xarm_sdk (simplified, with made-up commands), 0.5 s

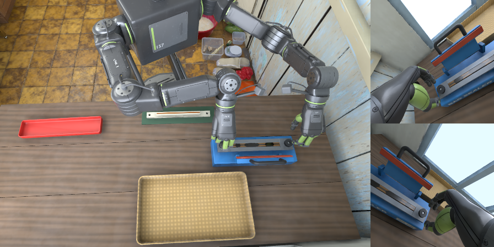R 558 -17 137, 0 -1 -100, 89 -45 0, 36, tips 14 21 125, 23 72 125, 6 72 125, -10 40 66, -21 39 60. L 669 214 138, 1 -1 -100, -90 44 -1, 36, tips 15 -21 125, 23 -72 125, 6 -72 125, -10 -40 66, -22 -39 59. Base. Camera 723 -276 869, -35 20 -92, 48 88 1
right.set_servo_cartesian([557.8, -17.3, 137.1, 180.0, 0.4, 63.2])
right.set_gripper_position(317)
right.move_thumb(14.5, 21.2, 124.6)
right.move_index(23.3, 71.9, 125.0)
right.move_middle(6.0, 72.1, 124.9)
right.move_ring(-9.7, 40.2, 66.1)
right.move_little(-21.3, 39.1, 59.5)
left.set_servo_cartesian([669.3, 213.9, 138.4, -179.5, -0.1, -116.0])
left.set_gripper_position(317)
left.move_thumb(14.5, -21.2, 124.5)
left.move_index(23.3, -71.9, 125.0)
left.move_middle(5.8, -71.9, 124.9)
left.move_ring(-9.7, -40.4, 66.0)
left.move_little(-21.6, -39.1, 59.3)
base.move(0.0, 0.0, 0.0)

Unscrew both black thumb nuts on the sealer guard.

right.set_servo_cartesian([561.9, -17.3, 127.6, 179.9, 0.1, 52.6])
right.set_gripper_position(313)
right.move_thumb(14.7, 21.6, 123.8)
right.move_index(23.3, 72.1, 125.0)
right.move_middle(6.0, 72.3, 125.0)
right.move_ring(-9.7, 40.2, 66.2)
right.move_little(-21.1, 39.1, 59.6)
left.set_servo_cartesian([673.2, 211.7, 127.9, -179.6, -0.2, -124.2])
left.set_gripper_position(313)
left.move_thumb(14.7, -21.6, 123.7)
left.move_index(23.3, -72.1, 125.0)
left.move_middle(5.8, -72.1, 125.0)
left.move_little(-20.6, -39.2, 59.6)
